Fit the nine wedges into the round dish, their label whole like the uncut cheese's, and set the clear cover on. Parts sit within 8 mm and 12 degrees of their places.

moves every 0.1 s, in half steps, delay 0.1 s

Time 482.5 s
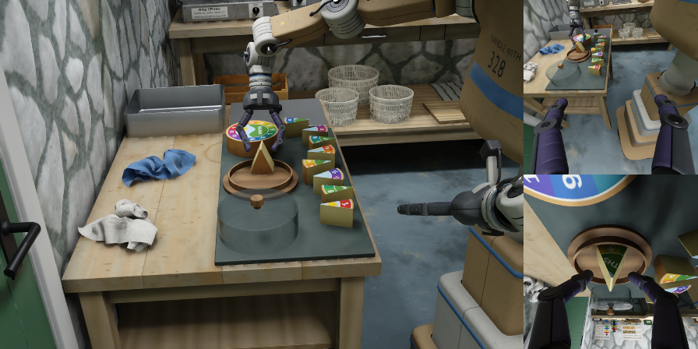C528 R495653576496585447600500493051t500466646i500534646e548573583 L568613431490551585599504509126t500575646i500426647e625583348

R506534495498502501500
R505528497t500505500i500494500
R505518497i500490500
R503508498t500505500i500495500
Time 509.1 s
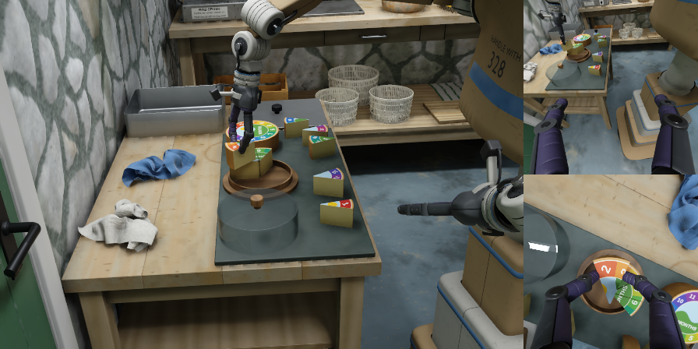C528 R481641557481598492460500592032t500476646i500524647e544549577 L568613431490551585599504509126t500575646i500426647e625582348

R504496502
hold
R504498502
hold
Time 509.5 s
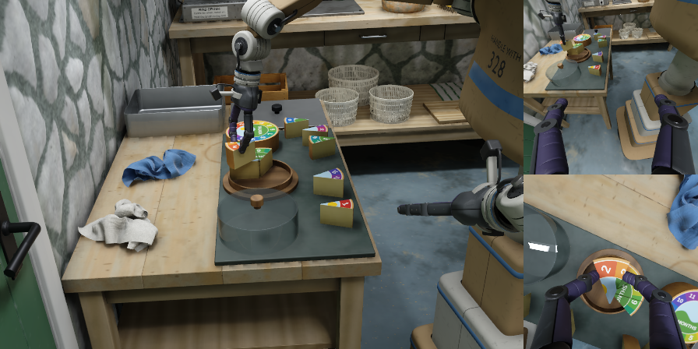C528 R481641557481598492460500592032t500476646i500524647e544549577 L568613431490551585599504509126t500575646i500426647e625582348

hold
hold
R503508500
R503522500
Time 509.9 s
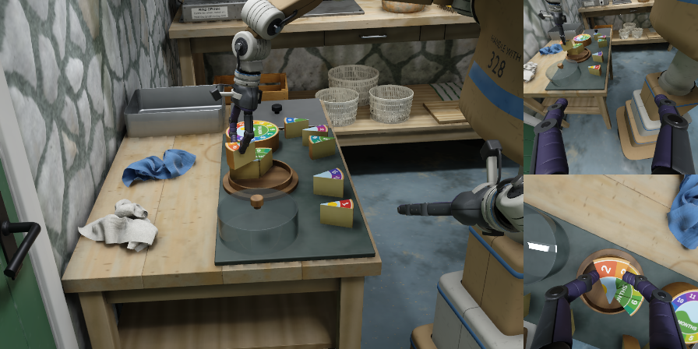C528 R481642557481598492460500592032t500476646i500524647e544550577 L568613431490551585599504509126t500575646i500426647e625582348

R503532500498500501500
R506532501
R509526506500500503500
R513522508t500506498i500489497
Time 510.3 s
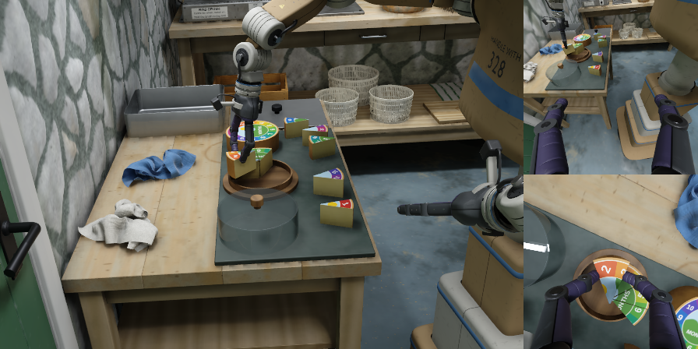C528 R482649557481598491460501592032t500476646i500524647e543554577 L568613431490551585599504509126t500575646i500426647e625582348

R512516506t500502499i500496499
R508512501t500499500i500501500
R506506501t500497500i500503500
Rt500496500i500505500
